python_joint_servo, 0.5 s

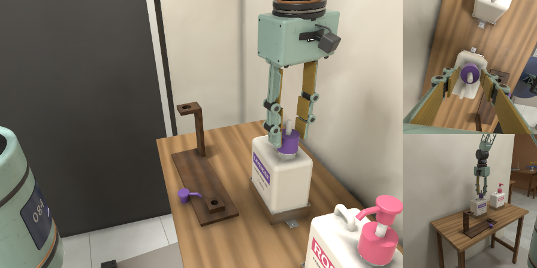R joints 6 34 116 0 29 -106, 700 -68 227, 0 0 -100, -98 -17 0, 55. Torso joints 155. Camera 408 -598 578, 16 84 -51, 97 -23 -7
arm.servo_j([0.100, 0.601, 2.029, -0.002, 0.513, -1.844])
arm.gripper.move(0.055)
torso.move(0.155)

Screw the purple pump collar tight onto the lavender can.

arm.servo_j([0.100, 0.601, 2.030, -0.004, 0.512, -2.633])
